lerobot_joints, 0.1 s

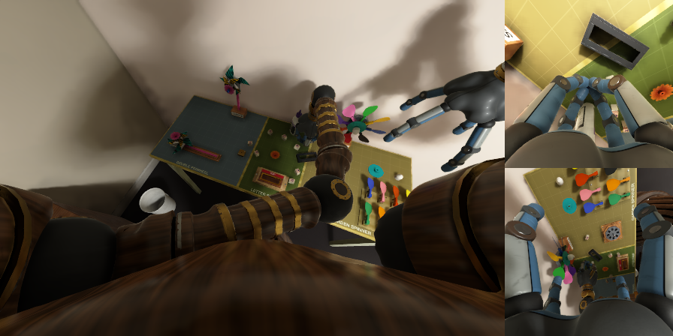R joints 106 95 -73 132 105 -99 -67, 377 -530 359, 0 1 -100, -8 100 1, 195, tips 0 -110 179, 110 0 179, 0 110 179, -110 0 179. L joints -81 73 92 69 -72 -81 -6, 588 -304 34, 1 -5 -100, -96 26 -2, 5, tips 0 12 178, 12 0 179, 0 -13 178, -12 0 178. Torso joints 271. Camera 96 -9 762, 43 -2 -90, -5 -100 0
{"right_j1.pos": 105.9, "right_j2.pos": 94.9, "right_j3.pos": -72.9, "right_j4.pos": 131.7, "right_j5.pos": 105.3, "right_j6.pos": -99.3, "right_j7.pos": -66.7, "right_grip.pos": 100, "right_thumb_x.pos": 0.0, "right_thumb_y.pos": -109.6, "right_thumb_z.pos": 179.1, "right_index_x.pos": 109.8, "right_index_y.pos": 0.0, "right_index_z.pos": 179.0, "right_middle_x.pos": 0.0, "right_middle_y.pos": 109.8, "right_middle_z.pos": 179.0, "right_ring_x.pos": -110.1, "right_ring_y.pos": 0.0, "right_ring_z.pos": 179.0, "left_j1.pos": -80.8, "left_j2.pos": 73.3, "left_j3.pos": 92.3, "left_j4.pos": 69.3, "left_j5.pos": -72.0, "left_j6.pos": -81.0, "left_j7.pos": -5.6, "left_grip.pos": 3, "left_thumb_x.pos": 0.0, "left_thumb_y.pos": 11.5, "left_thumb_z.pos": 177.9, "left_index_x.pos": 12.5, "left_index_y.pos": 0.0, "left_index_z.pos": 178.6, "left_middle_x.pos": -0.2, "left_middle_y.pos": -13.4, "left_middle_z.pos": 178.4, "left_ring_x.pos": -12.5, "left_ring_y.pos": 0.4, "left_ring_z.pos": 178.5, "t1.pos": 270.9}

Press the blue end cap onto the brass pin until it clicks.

{"right_j1.pos": 105.9, "right_j2.pos": 94.8, "right_j3.pos": -72.9, "right_j4.pos": 131.7, "right_j5.pos": 105.3, "right_j6.pos": -99.3, "right_j7.pos": -66.7, "right_grip.pos": 100, "right_thumb_x.pos": 0.0, "right_thumb_y.pos": -109.6, "right_thumb_z.pos": 179.2, "right_index_x.pos": 110.1, "right_index_y.pos": 0.0, "right_index_z.pos": 179.1, "right_middle_x.pos": 0.0, "right_middle_y.pos": 110.1, "right_middle_z.pos": 179.1, "right_ring_x.pos": -110.0, "right_ring_y.pos": 0.0, "right_ring_z.pos": 179.1, "left_j1.pos": -82.2, "left_j2.pos": 75.1, "left_j3.pos": 91.1, "left_j4.pos": 73.0, "left_j5.pos": -73.1, "left_j6.pos": -83.7, "left_j7.pos": -7.1, "left_grip.pos": 0, "left_thumb_x.pos": 0.0, "left_thumb_y.pos": -2.9, "left_thumb_z.pos": 168.5, "left_index_x.pos": -10.1, "left_index_y.pos": 0.1, "left_index_z.pos": 163.9, "left_middle_x.pos": -0.2, "left_middle_y.pos": 9.3, "left_middle_z.pos": 163.7, "left_ring_x.pos": 10.1, "left_ring_y.pos": 0.3, "left_ring_z.pos": 163.8, "t1.pos": 271.2}
